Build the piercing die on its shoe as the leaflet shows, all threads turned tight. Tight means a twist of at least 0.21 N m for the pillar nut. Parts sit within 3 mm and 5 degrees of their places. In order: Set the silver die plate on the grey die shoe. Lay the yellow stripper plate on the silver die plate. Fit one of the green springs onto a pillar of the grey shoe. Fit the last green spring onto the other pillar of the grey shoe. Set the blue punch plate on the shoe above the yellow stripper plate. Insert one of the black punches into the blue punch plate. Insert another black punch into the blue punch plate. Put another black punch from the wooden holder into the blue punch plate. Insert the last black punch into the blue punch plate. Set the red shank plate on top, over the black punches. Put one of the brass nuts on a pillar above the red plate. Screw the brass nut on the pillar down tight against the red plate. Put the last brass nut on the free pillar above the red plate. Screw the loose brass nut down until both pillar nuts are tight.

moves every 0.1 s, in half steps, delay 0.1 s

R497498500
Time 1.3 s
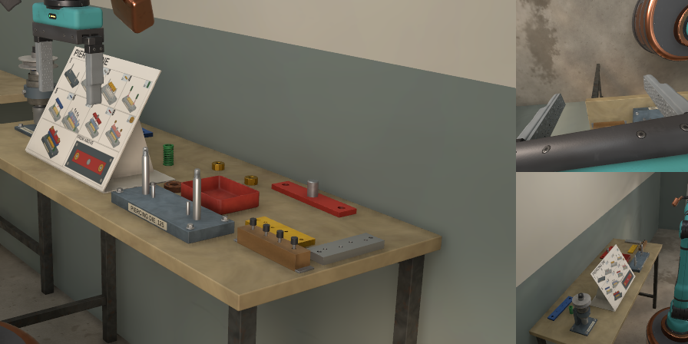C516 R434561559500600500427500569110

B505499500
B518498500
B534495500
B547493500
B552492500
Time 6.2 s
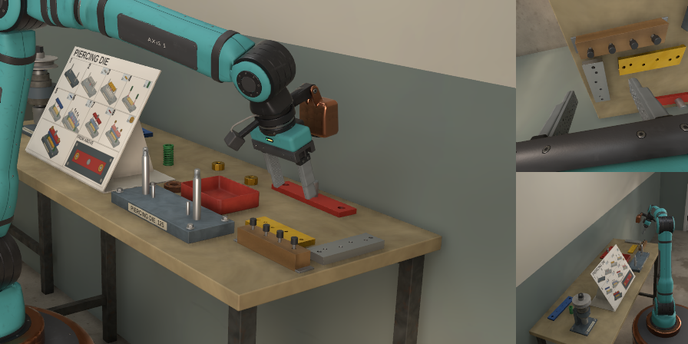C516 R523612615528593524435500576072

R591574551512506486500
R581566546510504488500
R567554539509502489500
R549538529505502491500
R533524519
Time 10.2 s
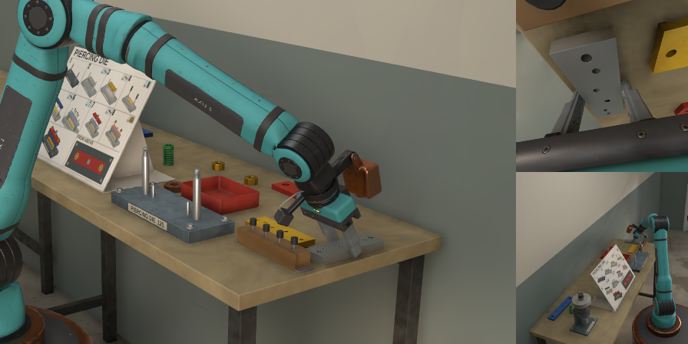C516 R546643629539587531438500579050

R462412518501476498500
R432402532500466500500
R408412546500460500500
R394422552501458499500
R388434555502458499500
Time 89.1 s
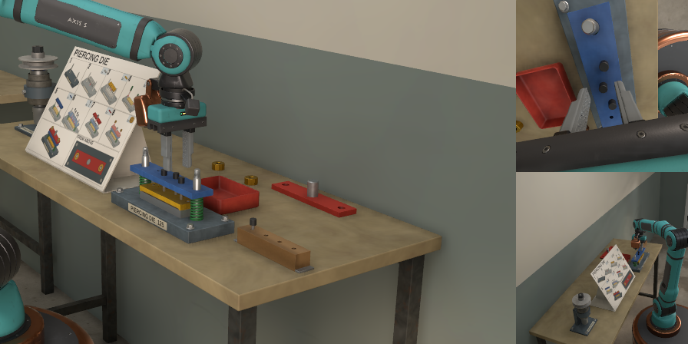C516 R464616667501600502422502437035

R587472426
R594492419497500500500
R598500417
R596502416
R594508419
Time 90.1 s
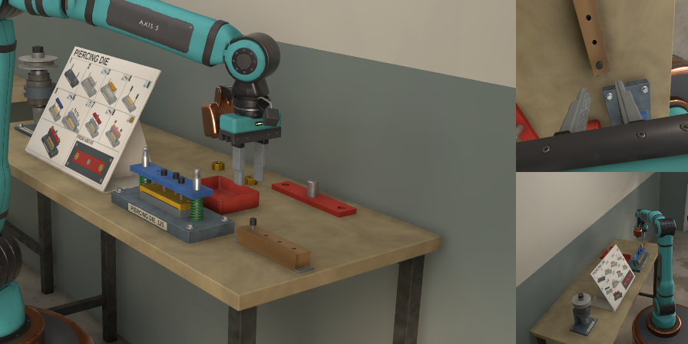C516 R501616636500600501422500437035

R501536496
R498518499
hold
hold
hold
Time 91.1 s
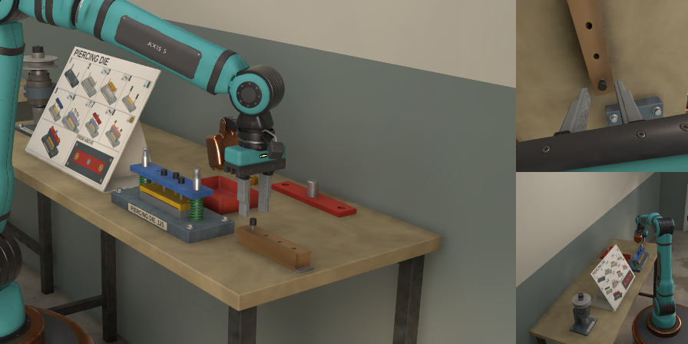C516 R502630634500600500422500437035

R497524500
hold
R497502500
hold
R497498500500500500465
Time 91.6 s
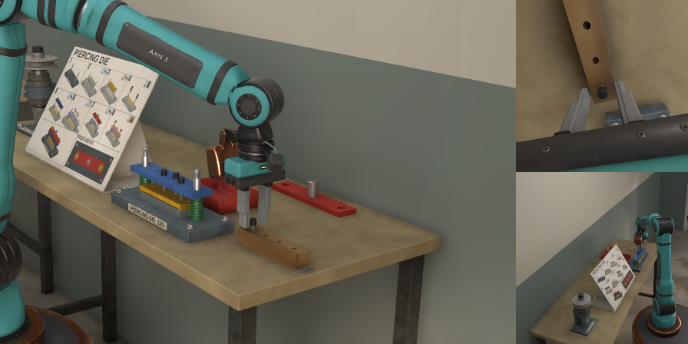C516 R502634634500600500422500437035

hold
hold
hold
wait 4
R498466499
R497434500
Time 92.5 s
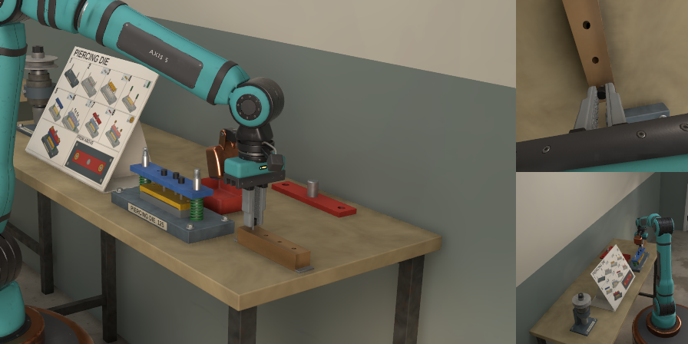C516 R502634634500600500422500437012

R497396500
R493380502
R486372512
R469378526
R444402550
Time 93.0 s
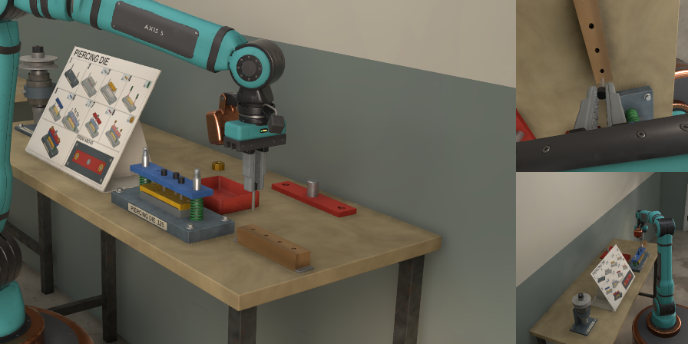C516 R502614635500600500422500437012

R421434570
R407468584
R400488589
R399502591
R399504591
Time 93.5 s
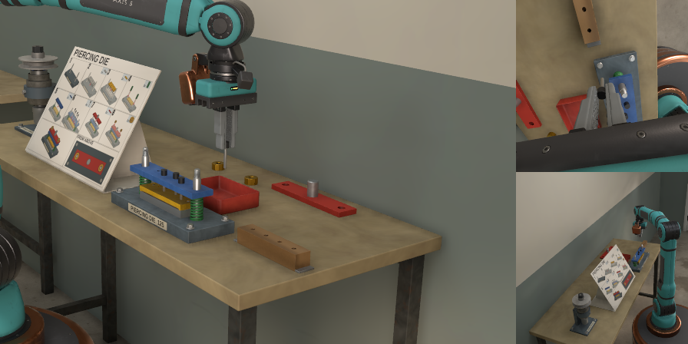C516 R486601650500600499422500437012

R399504591
R399504591
R400506589
R407508584
R424522570
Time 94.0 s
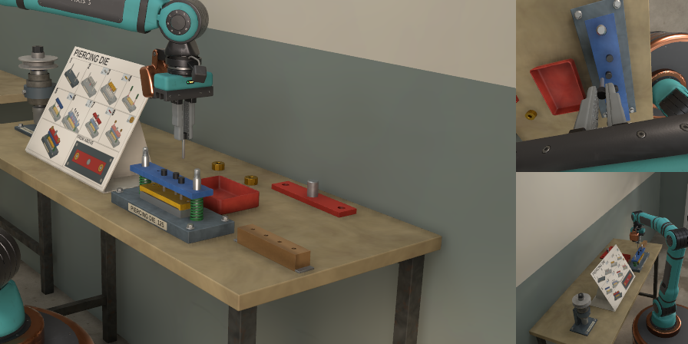C516 R464602670500600499422500437012

R443534552
R466540529502502501500
R484534513
R494522501
R498508499
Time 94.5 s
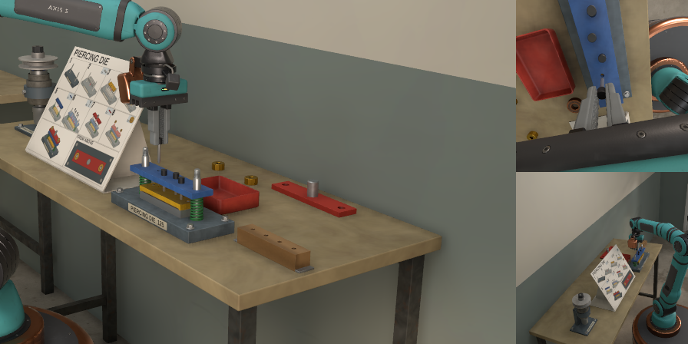C516 R452609681500600500422500438012

hold
hold
R498506499501500498500
R498516499
R497526498
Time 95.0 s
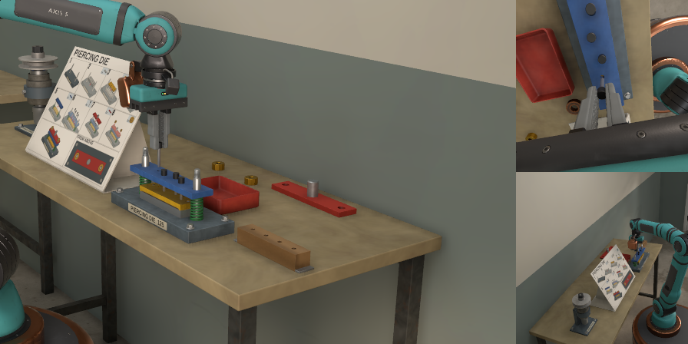C516 R452611681500600500421500438012

R498530499501500498500
R498538499
R498542499
R498542499
R498534499
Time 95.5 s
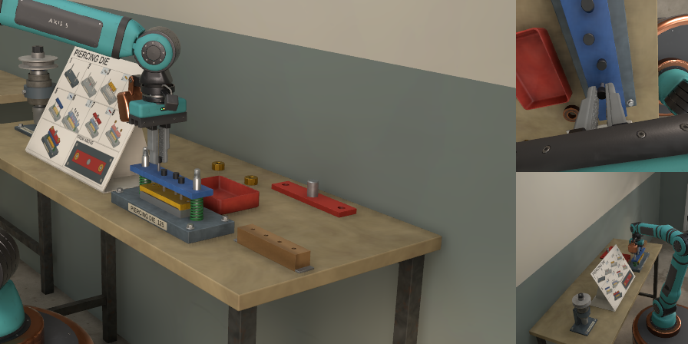C516 R452619681501600501421501438012

hold
R498508499
hold
hold
R498500499500500500511
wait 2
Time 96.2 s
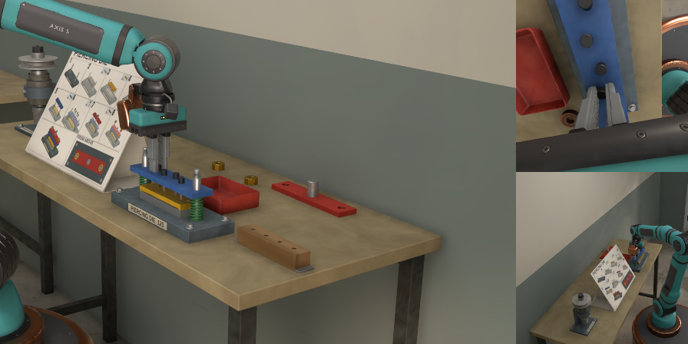C516 R452623681501600501421501438012

hold
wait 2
R503472500
R513448503501500498540
R547442514501500498540
R583462524500500500540
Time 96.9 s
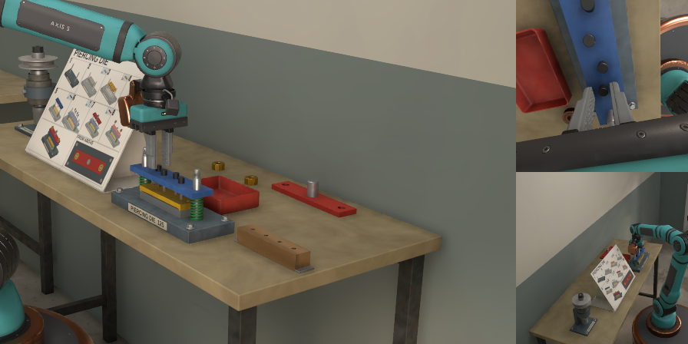C516 R453619681501600501421501438026

R612490535500502503524
R623508538
R624518539
R623520537
R623520537500500497500
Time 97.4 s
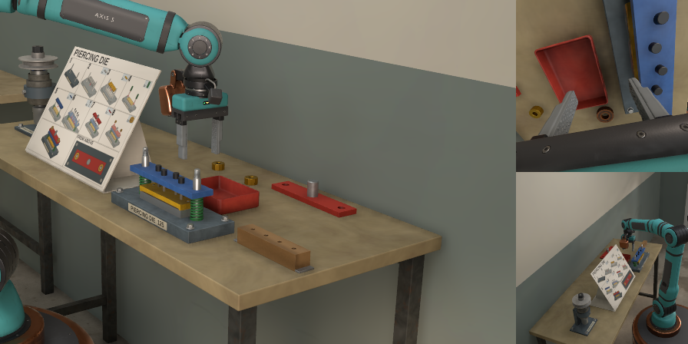C516 R476616688500600501421500439072

R623520537
R623520537498502499500
R625520538
R624520539
R624520539
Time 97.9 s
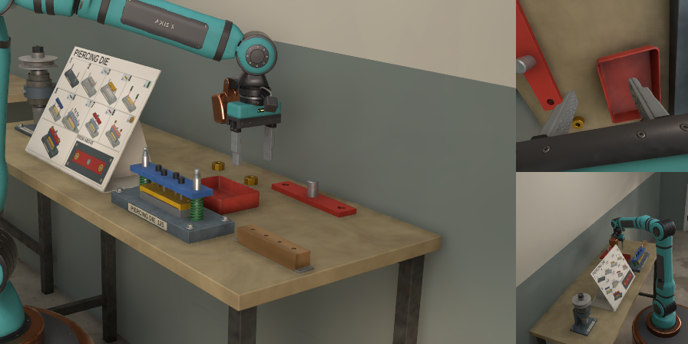C516 R504621696500600500420500440072

R620520537
R614524535
R591534529
R564544521
R534542511
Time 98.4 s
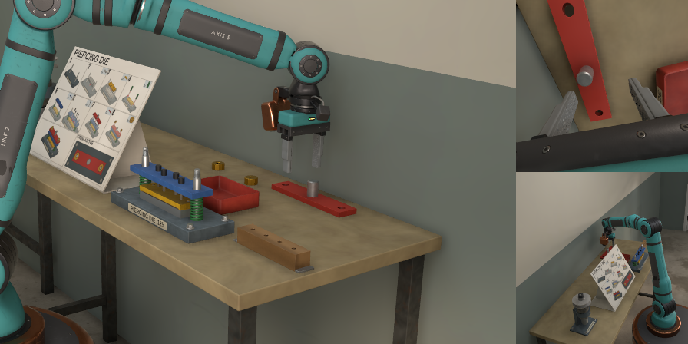C516 R530627704499600500420499440072

R514534505
R502518501
R497506500500502500500
hold
hold
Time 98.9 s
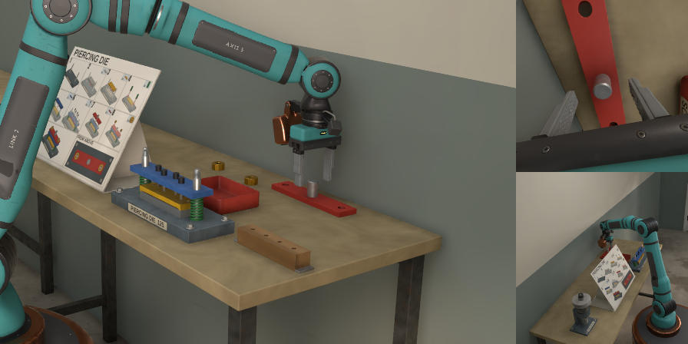C516 R535634705500600500420500440072

hold
R498514499
R498530499
R497542498
R497542498
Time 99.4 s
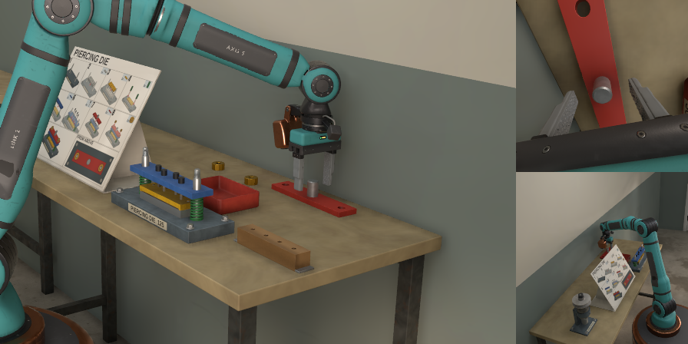C516 R535638705499600500420499441072

R497534498500500497500
R498524499
R498512499
hold
hold
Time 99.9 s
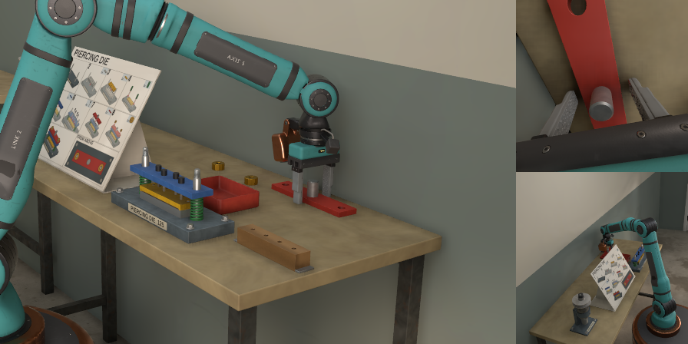C516 R535644705500600500420500441072

R497496500500500500460
R497496500500500500460
R497496500500500500460
hold
R498496499500500500460
R498498499500500500460
R498498499500500500490
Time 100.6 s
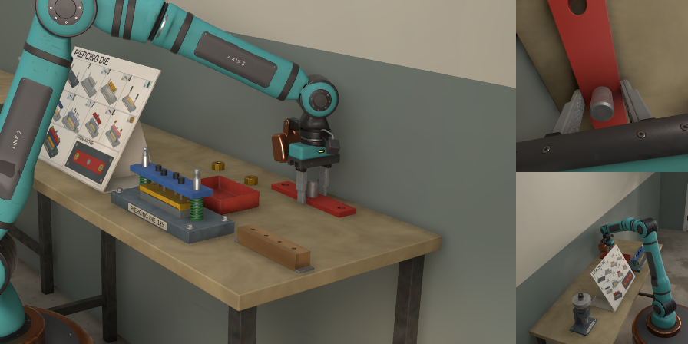C516 R534644705500600500420500441050

R497498500500500500490
R497498500500500500490
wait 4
R496470499
R488442496
R460416483
R429402468
R403414456
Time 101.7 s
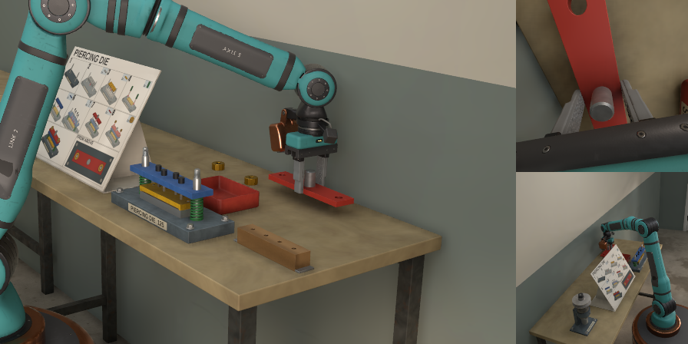C516 R531637704500600500420500440050

R393430450
R387446448500498500500
R384450449
R382450447500498500500
R383450449
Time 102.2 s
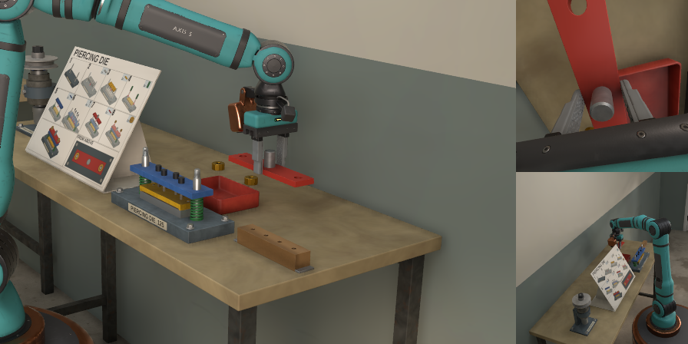C516 R507624692500600500420500440050

R384450447
R384448447500498500500
R384448447
R383450448
R385452449499498502500
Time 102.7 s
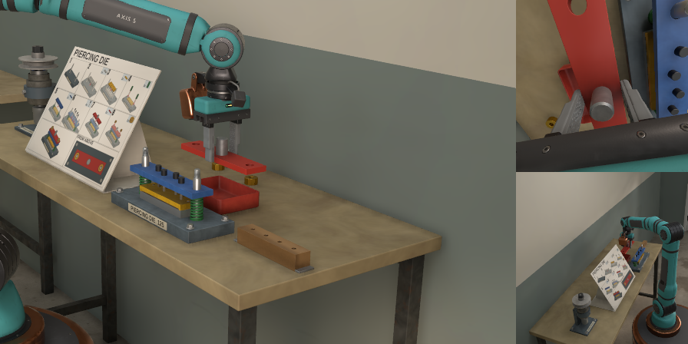C516 R482615681501600500421501439050

R391454451
R405460456
R422470463
R447490476
R472504488
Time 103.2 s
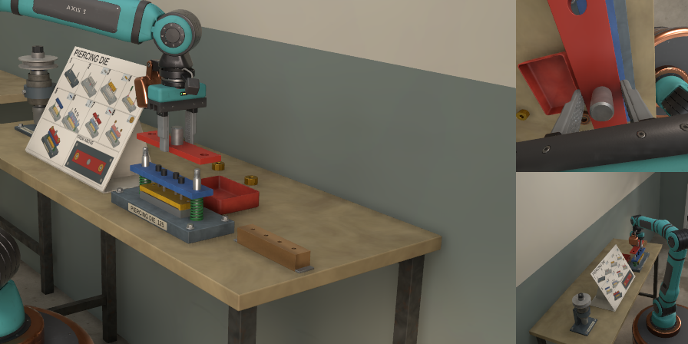C516 R461608671500600500422500438050

R488508496
hold
hold
hold
R498498499
R498506499
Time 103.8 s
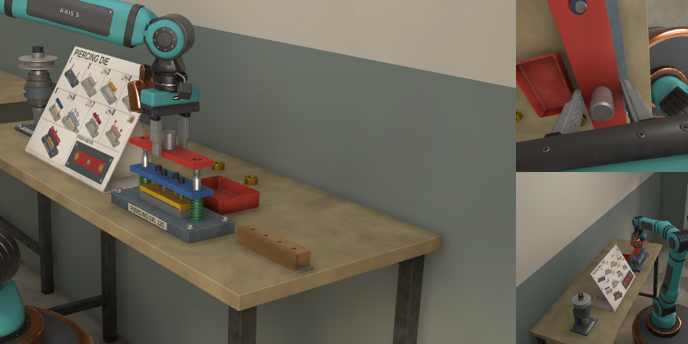C516 R459611670500600500422500438050

R497512500
R497514500
R497518500
R498522499
R497522500
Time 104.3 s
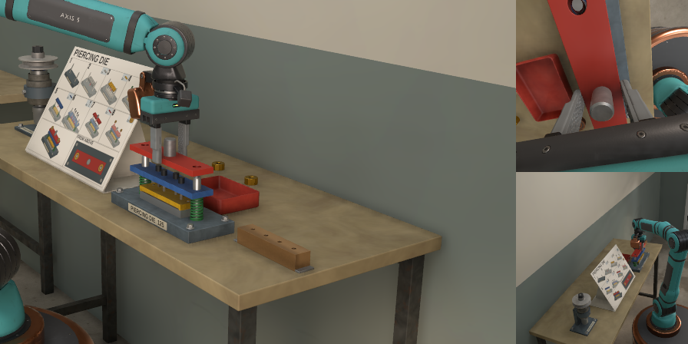C516 R459615670500600500422500438050

R497516500
R497506500
hold
hold
R497500500500500500510
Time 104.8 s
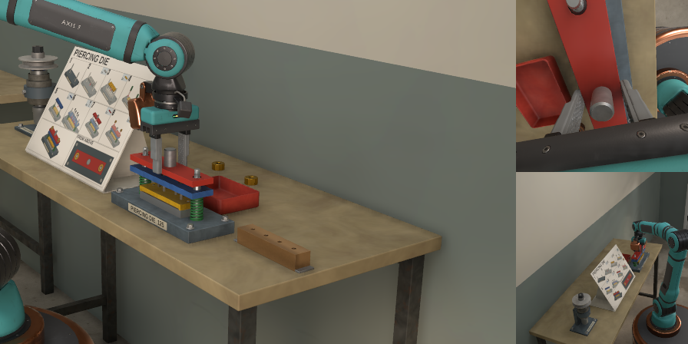C516 R459620670500600500422500438050

hold
hold
hold
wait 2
R498470499
R498438499
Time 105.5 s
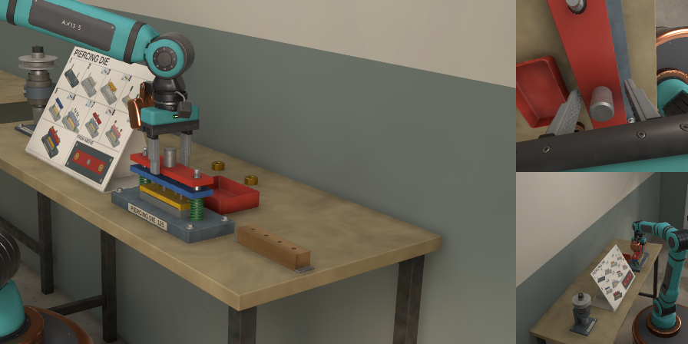C516 R459620670500600500422500438060

R500400503
R506388512502500501493
R523400541506500505500
R542430569511500509500
R559478593514500511500
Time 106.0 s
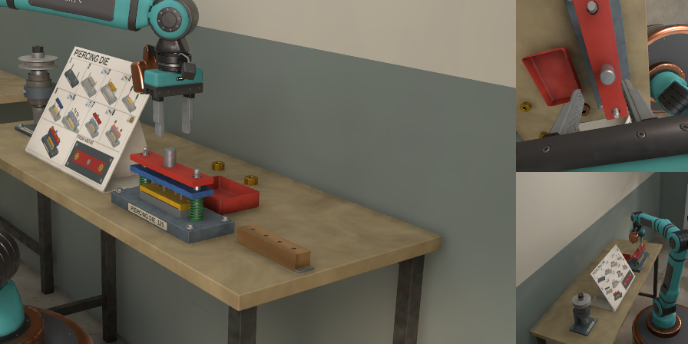C516 R461600674499600502422500438053

R563516604516500512500
R558542610518502512500
R553552613520502513500
R544554616520502513500
R539554619517502514500
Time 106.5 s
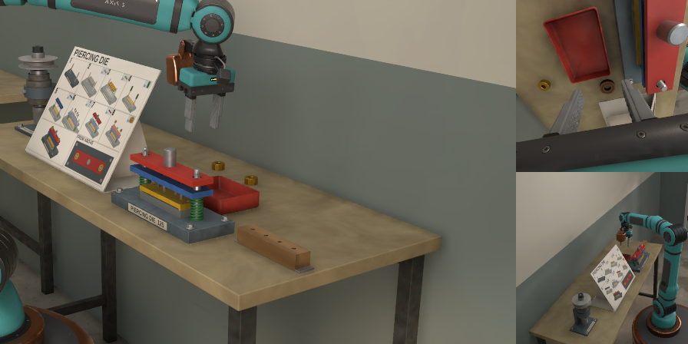C516 R475604697489598514421500439053

R530554622519502512500
R523552624519500512500
R515552625520500513500
R511552627520502513500
R505552628520502513500
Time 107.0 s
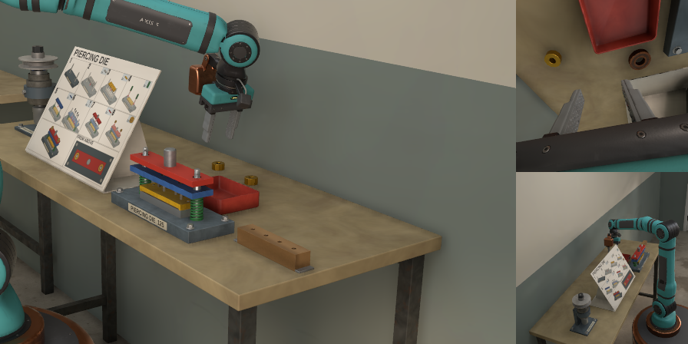C516 R481616724479594526421500439053

R498552627519502512500
R493550625518502513500
R489548620518502513500
R489542607516502512500
R488534589514500508500
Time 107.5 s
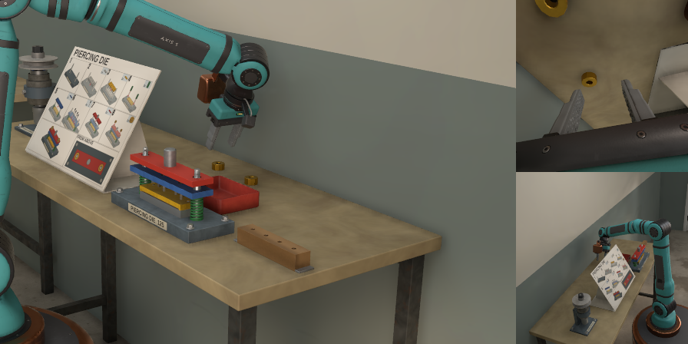C516 R481627751471588538420499440053

R489524564511500506500
R492516544
R495510524
hold
hold
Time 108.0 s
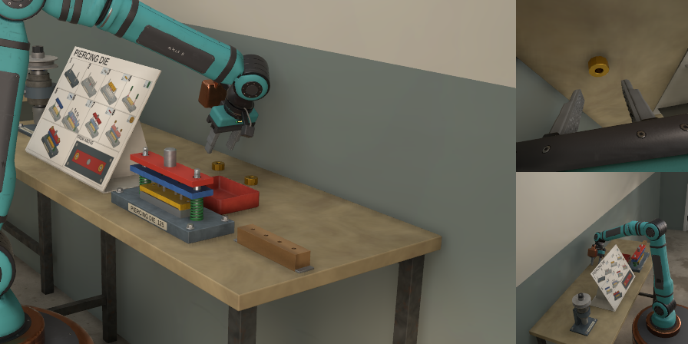C516 R479632763468584543420500440053

hold
R497514500502502501500
R497532500
R497544500
R498544499
R498534499
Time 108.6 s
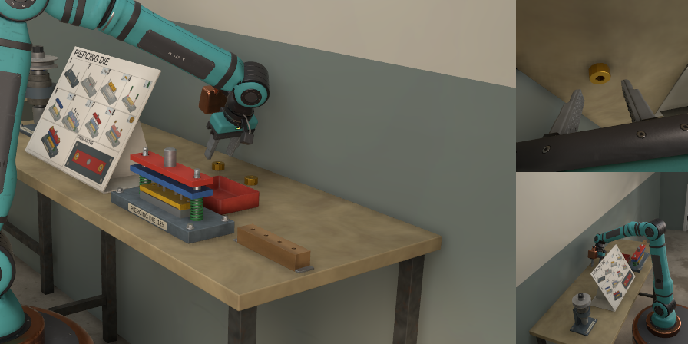C516 R479637763468584544419500441053

R498524499
R497512500
hold
R497500500
R497498500500500500460
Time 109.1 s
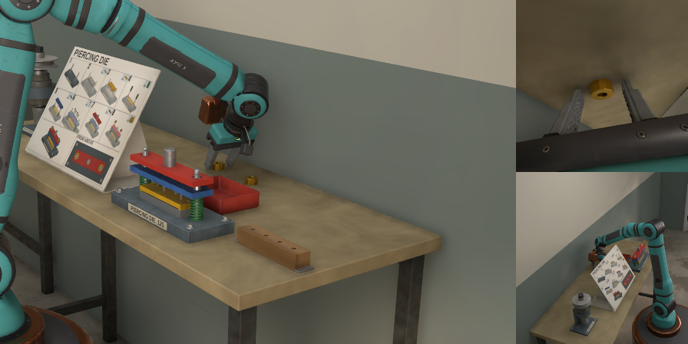C516 R479642763468584544419500441053

R498498499500500500460
R498498499500500500460
R498498499500500500470
hold
hold
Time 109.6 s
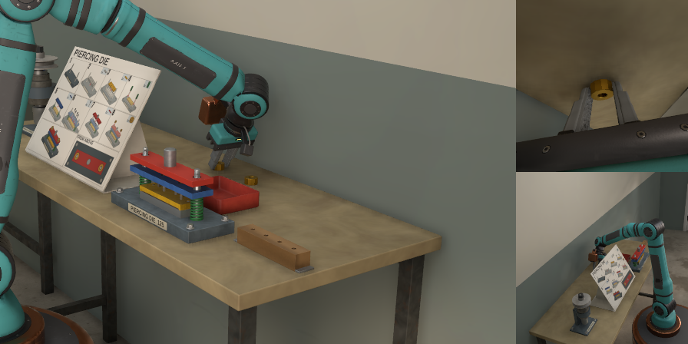C516 R479642763467584544419500441029

R498468496
R498438486
R496416455
R494418421500498500500
R491430391
R486442378
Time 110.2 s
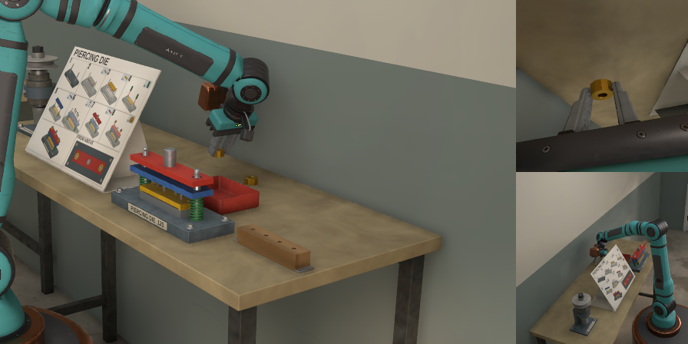C516 R479631756467584544420500441029

R480450373498498499500
R473452372
R466450375
R458450376
R448450380499498502500
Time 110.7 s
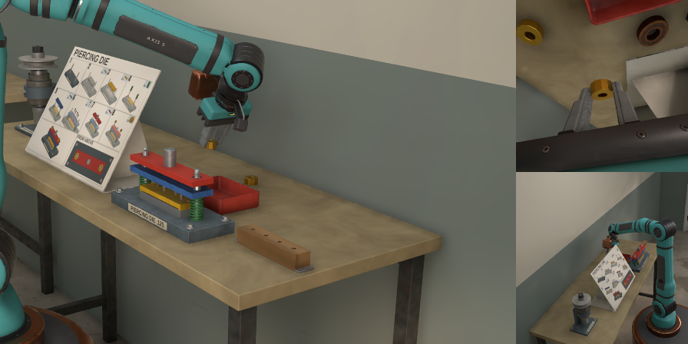C516 R475619729467584544420501440029

R436450386
R423450396
R413452403498498499500
R405454410498496499500
R405458417
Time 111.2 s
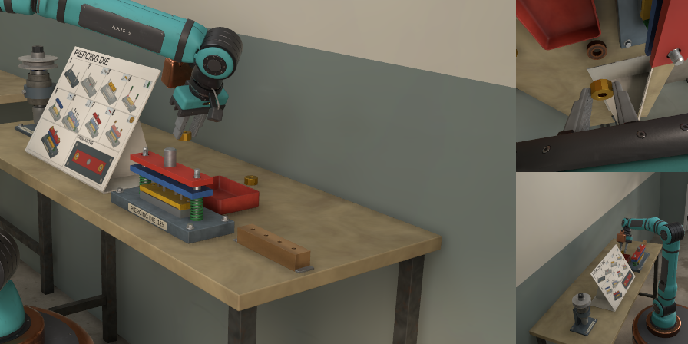C516 R461609705467584544421500439029

R415478430
R432502444
R459522465
R478528483
R494520495
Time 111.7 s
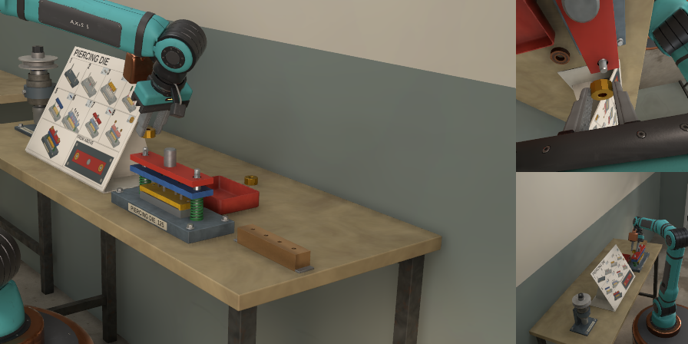C516 R445606690467584543421501438029

hold
R498500499
hold
hold
R498504499
R497510500
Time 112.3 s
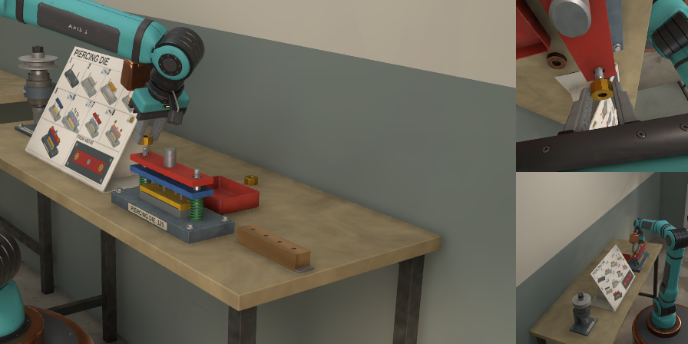C516 R444609689466584543422500438029

R497516500
R497516500
R498516499
R498514499
hold
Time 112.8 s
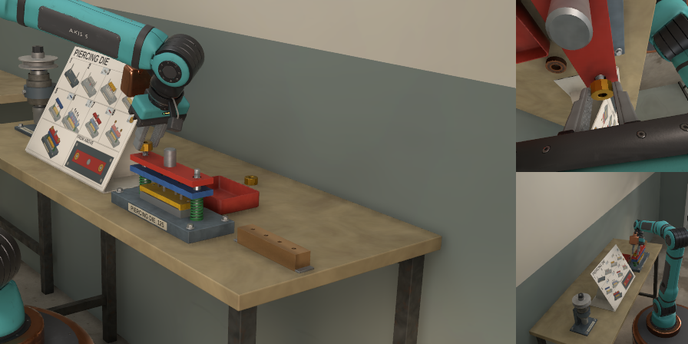C516 R444612689466584543422500438029

hold
hold
R497500500500500500510
hold
hold
hold
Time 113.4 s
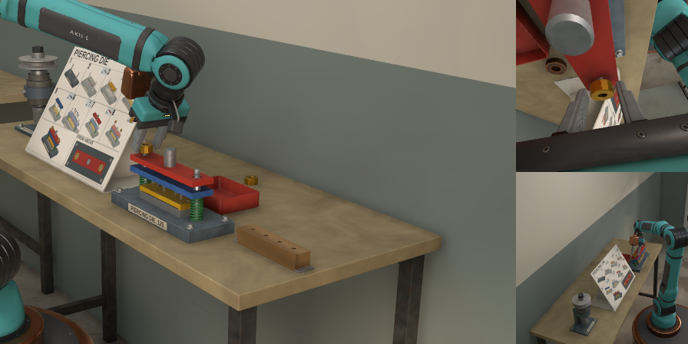C516 R444613689466584543422500438039

R498498499495500496500
R498500499489500491500
R497502500480500484500
R496502499473500479500
R497500500469500475500
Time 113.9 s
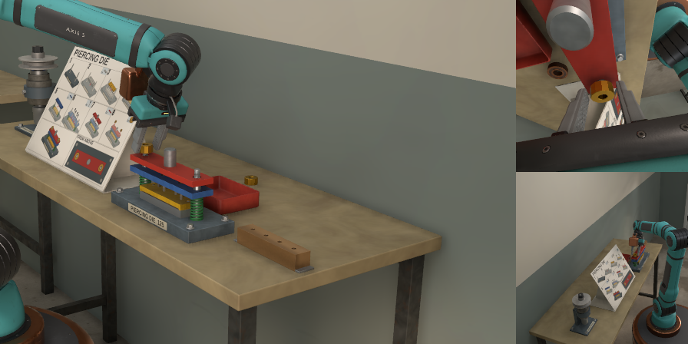C516 R444614689471589536422500438039

R498500499467500474500
R498500499467500474500
R498500499468500472500
R498498499471500475500
R498498499476500479500
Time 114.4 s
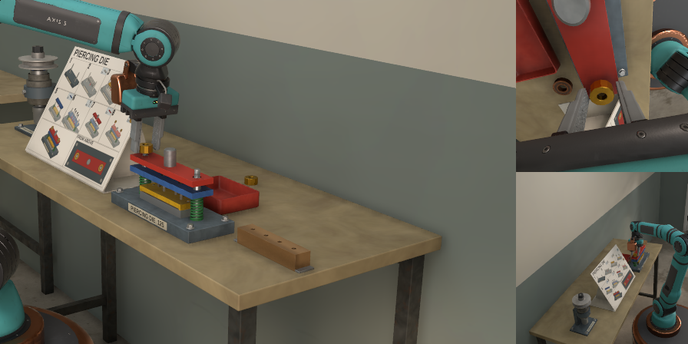C516 R444614689490599513422500438039

R498498499481500485500
R498498499486500489500
R498498499491500493500
hold
hold
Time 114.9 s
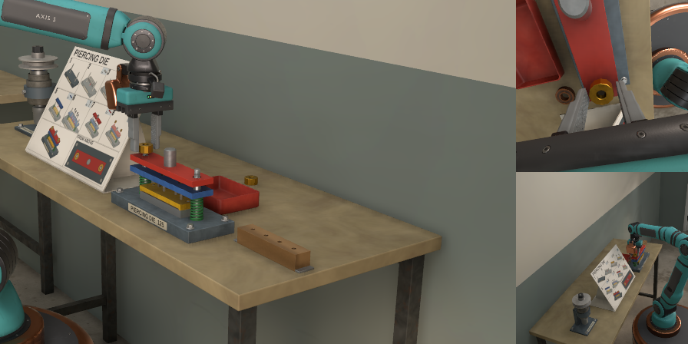C516 R444614689500600500421500438039

hold
R498500499500500500461
hold
hold
R498498499
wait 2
R498498499500544500500
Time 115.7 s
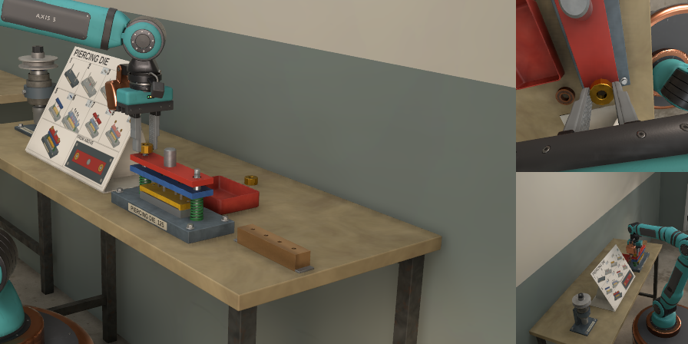C516 R444614689500600500421500438029

R498498499500588500500
R498498499500620500500
R499498497500626500500
R497498497500628500500
R496498498500628500500
